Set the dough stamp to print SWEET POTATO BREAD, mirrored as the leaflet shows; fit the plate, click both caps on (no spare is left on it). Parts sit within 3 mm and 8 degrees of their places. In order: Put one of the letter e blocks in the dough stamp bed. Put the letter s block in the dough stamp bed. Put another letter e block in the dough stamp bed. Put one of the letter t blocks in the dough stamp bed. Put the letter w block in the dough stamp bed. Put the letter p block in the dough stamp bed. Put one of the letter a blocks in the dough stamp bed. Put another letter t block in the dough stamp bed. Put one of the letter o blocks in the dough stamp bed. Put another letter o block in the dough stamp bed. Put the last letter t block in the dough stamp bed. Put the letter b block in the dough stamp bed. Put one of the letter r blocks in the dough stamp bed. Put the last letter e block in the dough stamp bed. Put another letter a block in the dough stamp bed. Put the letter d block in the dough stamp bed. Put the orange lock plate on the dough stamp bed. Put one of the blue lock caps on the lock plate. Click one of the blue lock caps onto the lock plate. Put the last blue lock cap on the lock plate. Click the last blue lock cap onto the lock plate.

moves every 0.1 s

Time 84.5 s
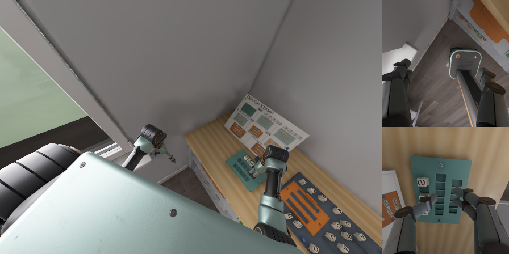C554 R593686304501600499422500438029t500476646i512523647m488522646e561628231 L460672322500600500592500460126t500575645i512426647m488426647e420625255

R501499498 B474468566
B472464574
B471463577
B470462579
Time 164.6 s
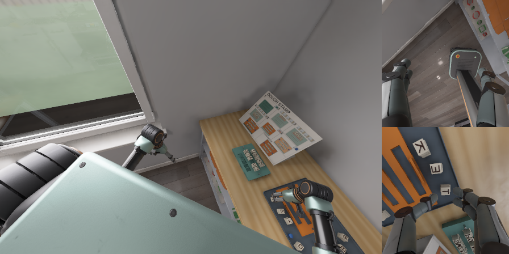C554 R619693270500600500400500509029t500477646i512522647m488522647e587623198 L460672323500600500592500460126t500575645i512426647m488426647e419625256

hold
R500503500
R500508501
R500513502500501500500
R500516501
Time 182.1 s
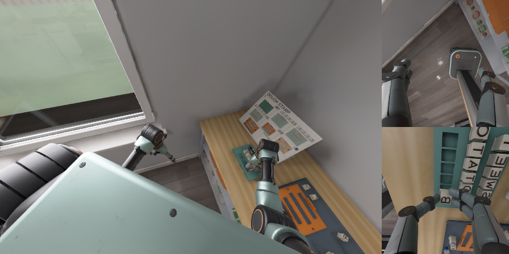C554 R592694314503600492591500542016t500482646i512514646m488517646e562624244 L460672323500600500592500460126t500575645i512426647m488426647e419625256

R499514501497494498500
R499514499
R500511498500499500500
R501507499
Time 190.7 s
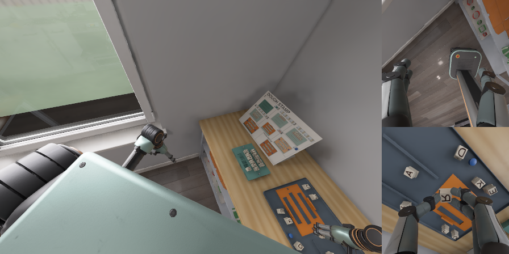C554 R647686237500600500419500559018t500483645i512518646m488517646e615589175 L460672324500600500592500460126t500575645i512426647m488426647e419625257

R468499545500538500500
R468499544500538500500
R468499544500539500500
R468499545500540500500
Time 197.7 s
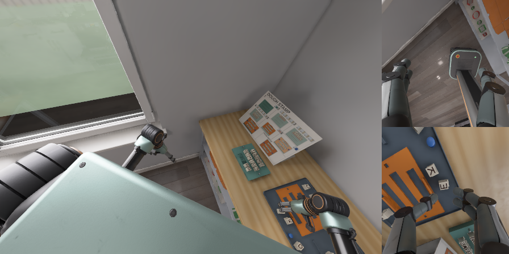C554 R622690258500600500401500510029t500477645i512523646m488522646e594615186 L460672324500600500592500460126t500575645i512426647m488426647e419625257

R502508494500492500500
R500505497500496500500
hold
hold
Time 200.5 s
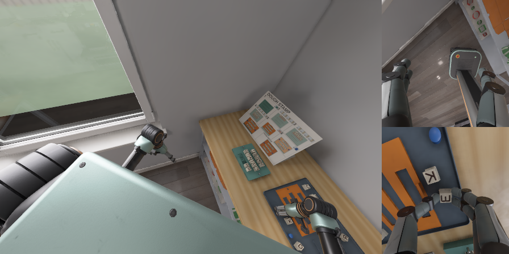C554 R622702257500600500400500502021t500481645i512519647m488519647e589619189 L460672323500600500592500460126t500575645i512426647m488426647e419625256

Rt500513495i500490497m500490497
R499498500t500518493i500485495m500485495
R499492500t500515494i500488496m500488496
R499484500500502500500t500513495
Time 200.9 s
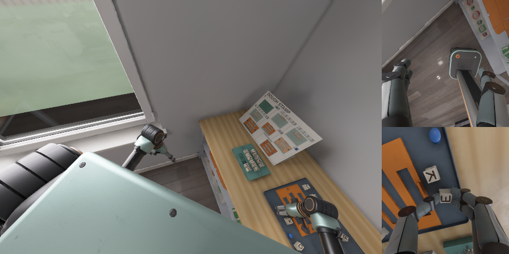C554 R622700257500600500400500502017t500484645i512517646m488517646e589619189 L460672323500600500592500460126t500575645i512426647m488426647e419625256

R498472503500508500500t500512496i500490497m500490497
R494465509500516500500t500510496i500491497m500491497
R488469523500528500500i500492497m500492497
R482480535500538500500t500509497
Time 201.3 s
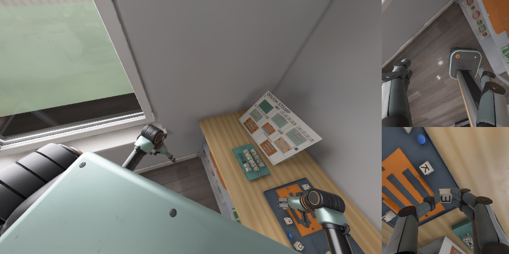C554 R619688264500600500405500532017t500483645i512517646m488517646e591618189 L460672324500600500592500460126t500575645i512426647m488426647e419625257

R479490540500543500500t500508497i500493498m500493498
R479495540500545500500
R481499537500545500500t500508497i500494498m500494498
R482499535500545500500t500507498
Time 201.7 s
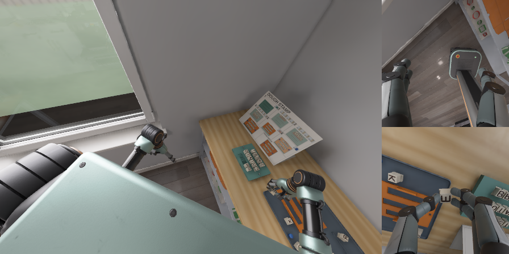C554 R611686280500600500444500583017t500483645i512518646m488517647e581626205 L460672323500600500592500460126t500575645i512426647m488426647e419625256

R483499533500544500500
R483499532500544500500m500494498
R483499533500545500500i500495498m500495498
R483499533501545500500t500506497
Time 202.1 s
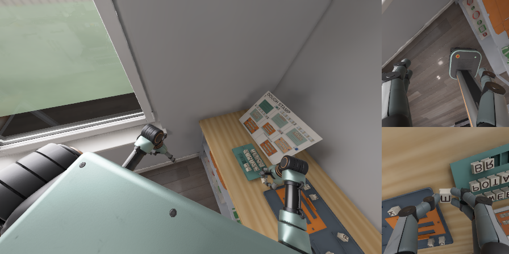C554 R605686293500600500498500600018t500483645i512518646m488517646e572628221 L460672323500600500592500460126t500575645i512426647m488426647e419625256

R483499533501545500500t500506498
R482499534500545500500i500495499
R481499536500545500500t500508497i500494498m500494498
R481500537500544499500t500509497
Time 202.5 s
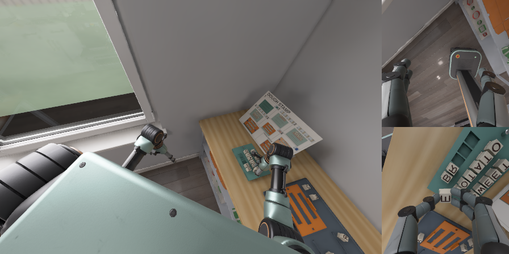C554 R597687310500600500565500576018t500483645i512518646m488517646e566627235 L460672323500600500592500460126t500575645i512426647m488426647e419625256

R482501535500540499500i500493498
R483503533501536500500
R486506526501527500500
R490509519501520500500
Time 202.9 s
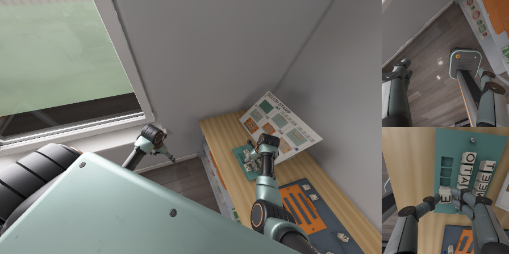C554 R590689323500600500592500538017t500483645i512518646m488517646e562622248 L460672323500600500592500460126t500575645i512426647m488426647e419625256

R494509511501513500500
R498507504501508500500
R500504500
Rt500508497i500494498
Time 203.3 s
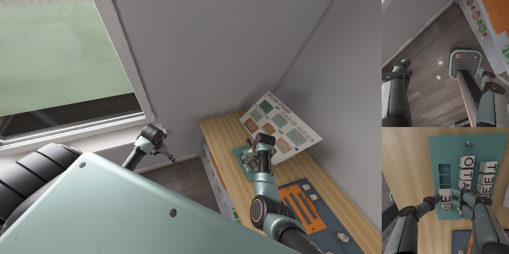C554 R589692325500600500596500528017t500483645i512518646m488517646e562620251 L460672323500600500592500460126t500575645i512426647m488426647e419625256

hold
hold
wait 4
R501504498500499500500
R501509498501498500500
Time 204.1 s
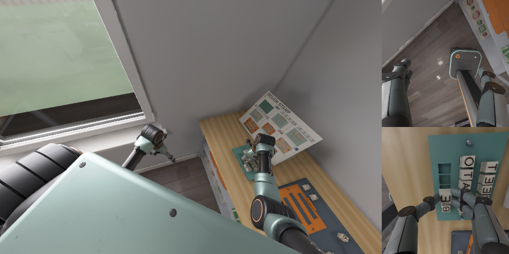C554 R589693325500600501596500529017t500483645i512518646m488517646e563620251 L460672323500600500592500460126t500575645i512426647m488426647e419625256

R500512499501498500500
R500513499501498500500
R500511499
R500509499
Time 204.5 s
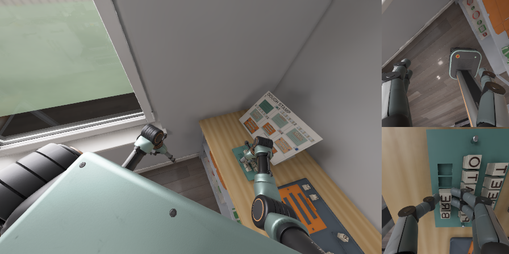C554 R589699325500600502595499532017t500483645i512518646m488517646e563620251 L460672323500600500592500460126t500575645i512426647m488426647e419625256

R500506499
R500503499
hold
hold
Rt500506498i500495499m500496499
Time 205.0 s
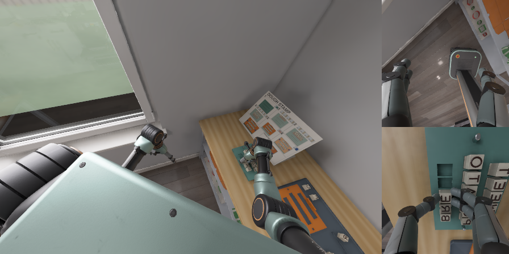C554 R589700325500600502595499532017t500483645i512518646m488517646e564620252 L460672323500600500592500460126t500575645i512426647m488426647e419625256

Rt500502500i500498500m500499500
Rt500499500i500501500m500501500
Rt500498500i500502500m500502500
R500500499t500497500i500503500m500503500
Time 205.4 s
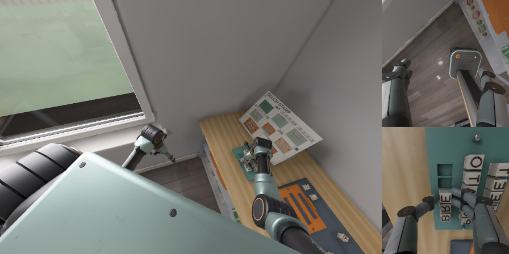C554 R589700325500600502595499532021t500481645i512519647m488519647e564620252 L460672323500600500592500460126t500575645i512426647m488426647e419625256

Rt500497500i500504500m500503500
Rt500497500i500502500
Rt500497500m500502500
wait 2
R500498499i500501500
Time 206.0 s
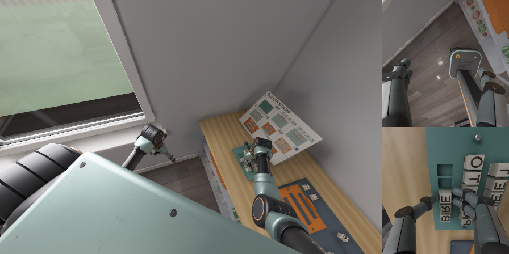C554 R589700325500600502595499532028t500477646i512522647m488522647e564620252 L460672323500600500592500460126t500575645i512426647m488426647e419625256

R500491499
R501483497500501500500
R505473491500504500500
R511468482500507500500
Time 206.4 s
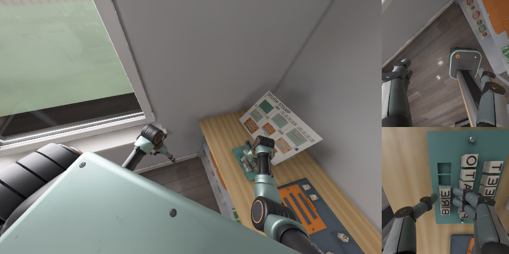C554 R590694324500600502596499529029t500477646i512523647m488522647e563621249 L460672323500600500592500460126t500575645i512426647m488426647e419625256

R520474469500511500500
R527485458500513500500
R530494454499515501500
R531498454499516501500
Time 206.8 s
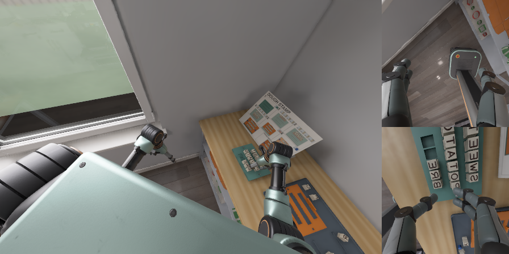C554 R600686309501600502599499511029t500477646i512523647m488522647e568626235 L460672323500600500592500460126t500575645i512426647m488426647e419625256

R531499454499517500500
R531499452500518500500
R530499454500519500500
R530500453499519500500
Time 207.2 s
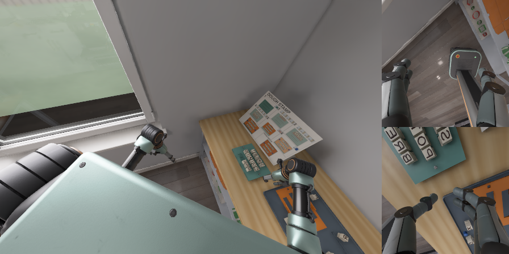C554 R613686289501600501599499485029t500477646i512523647m488522647e579627216 L460672323500600500592500460126t500575645i512426647m488426647e419625256

R530500454499519500500
R530499454500520500500
R530499454500521500500
R529499454500520501500
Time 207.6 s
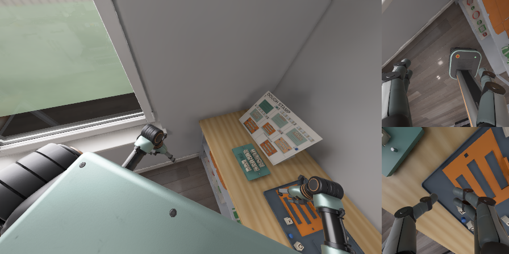C554 R625686270501600501590499457029t500477646i512523647m488522647e593620197 L460672323500600500592500460126t500575645i512426647m488426647e419625256

R530499453500520501500
R530499454500520500500
R530499454500520500500
R529499455500519500500
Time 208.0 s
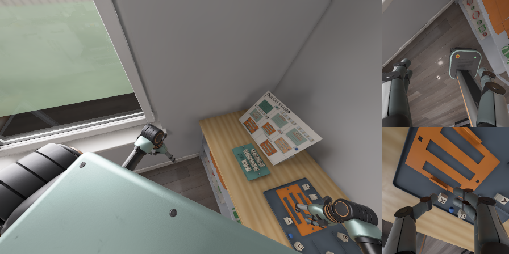C554 R638686251501600500574500433029t500477646i512523647m488522647e607604181 L460672323500600500592500460126t500575645i512426647m488426647e419625257

R530499453500518500500
R529499454500517500500
R530499454500517500500
R528499456500515500500
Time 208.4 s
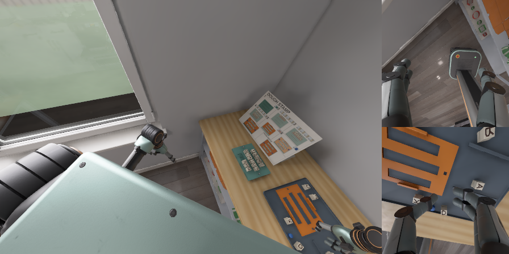C554 R651686231500600500554500416029t500477646i512523647m488522647e617584174 L460672323500600500592500460126t500575645i512426647m488426647e419625257

R525501460500513500500
R522504465500511500500
R518508472500508500500
R512510480500505500500
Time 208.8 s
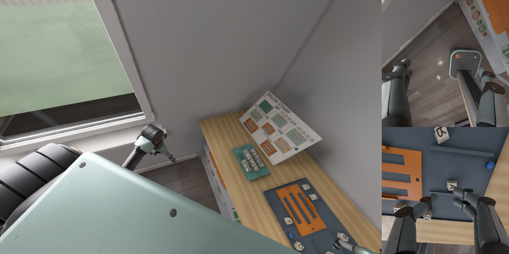C554 R661689216500600500540500408029t500477646i512523647m488522647e620577173 L460672323500600500592500460126t500575645i512426647m488426647e419625257

R506510488500504500500
R502508494
R500505498
R499501500
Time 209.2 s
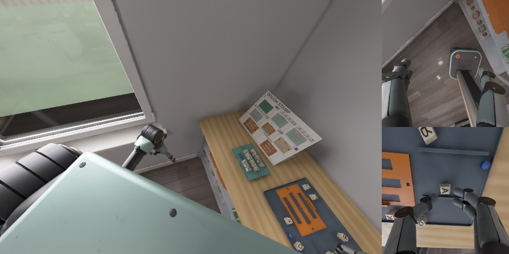C554 R663692213500600501536501407029t500477646i512523647m488522647e617583173 L460672324500600500592500460126t500575645i512426647m488426647e419625257

hold
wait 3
R498499500
hold
R498498500
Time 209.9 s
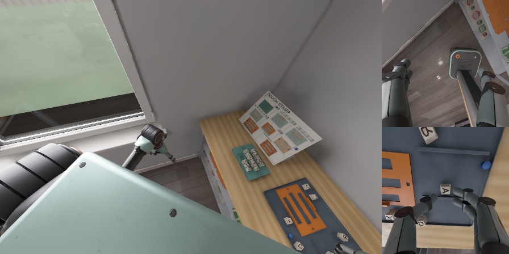C554 R662693213500600500536500407029t500477646i512523647m488522647e617583172 L460672323500600500592500460126t500575645i512426647m488426647e419625257

hold
hold
hold
R499503500
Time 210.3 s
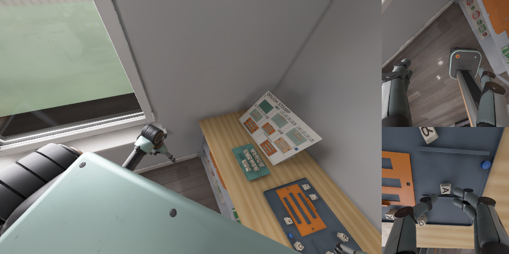C554 R662692213500600500536500407029t500477646i512523647m488522647e617582172 L460672323500600500592500460126t500575645i512426647m488426647e419625257

R499508500
R499514499
R499516499499501500500
R499515500
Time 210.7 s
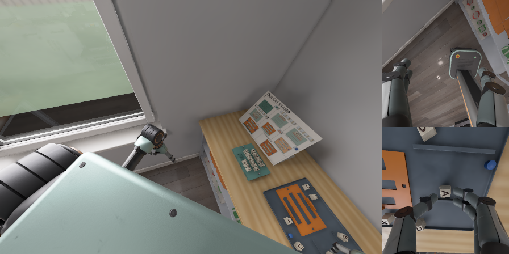C554 R662698213500600500536500407029t500477646i512523647m488522647e614590174 L460672323500600500592500460126t500575645i512426647m488426647e419625257

R499512500
R499507500
R499504500
hold
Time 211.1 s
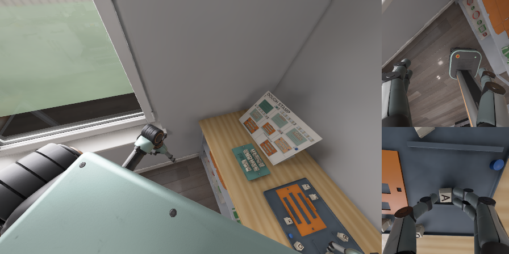C554 R662702213500600499536500407029t500477646i512523647m488522647e611595176 L460672323500600500592500460126t500575645i512426647m488426647e419625257

hold
hold
R499499499t500505500i500494500m500495500
hold
Rt500505500i500494500m500495500
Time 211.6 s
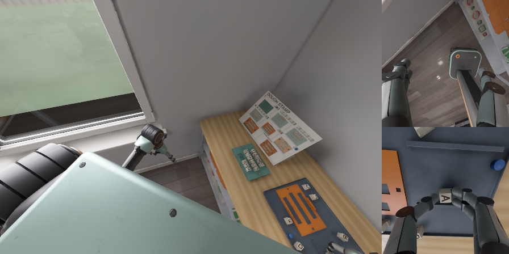C554 R662702213500600499536500407022t500480646i512519647m488519647e611595176 L460672323500600500592500460126t500575645i512426647m488426647e419625257

Rt500503499i500497499m500497499
Rt500508497i500494498m500494498
Rt500513495i500491496m500491497
R499494500t500511496i500492497m500492497
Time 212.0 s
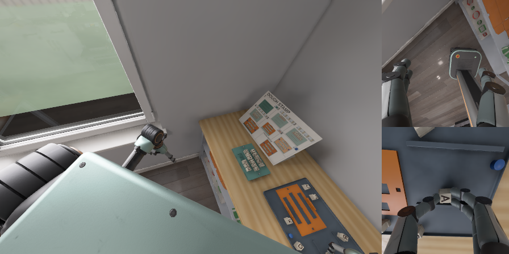C554 R662702213500600499536500407017t500483645i512517646m488517646e611595176 L460672323500600500592500460126t500575645i512426647m488426647e419625257

R499487500i500492497
R498477502500498499500
R496466505500496500500t500509497m500493498
R488465516500494500500
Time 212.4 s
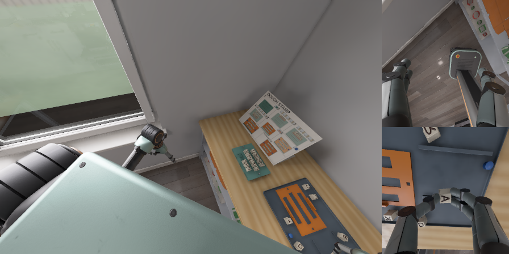C554 R661691215501600499539499408017t500482645i512517646m488517646e616585173 L460672324500600500592500460126t500575645i512426647m488426647e419625257

R478474531500491501500
R471486541500488501500
R470493545501486500500
R470497545501486500500
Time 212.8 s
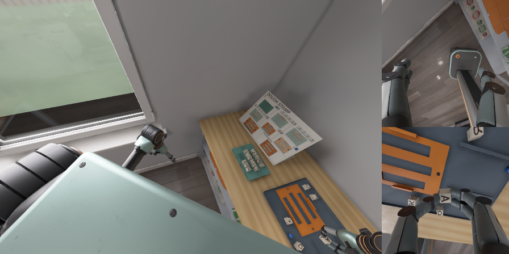C554 R650686232500600500555500416017t500482645i512517646m488517646e618583173 L460672323500600500592500460126t500575645i512426647m488426647e419625256

R470499545500485500500
R470499545500484500500
R469499546500482500500i500493498
R470499545500482500500
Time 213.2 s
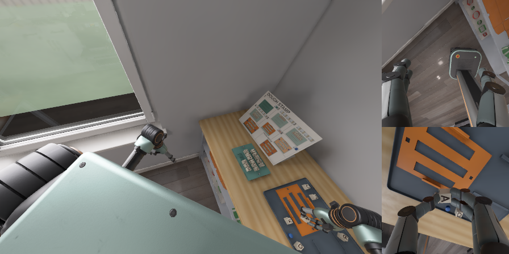C554 R638686251500600500573500432017t500482645i512517646m488517646e608602181 L460672323500600500592500460126t500575645i512426647m488426647e419625257

R470499545500482500500
R470499545500482500500
R470499544500482500500
R470499544500482500500
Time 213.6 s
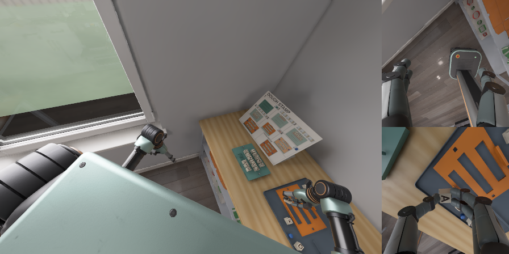C554 R626686271500600499589500454017t500482645i512517646m488517646e595618196 L460672323500600500592500460126t500575645i512426647m488426647e419625256

R470499544500481500500
R470499544500481500500
R470499544500482500500
R470499545501482499500
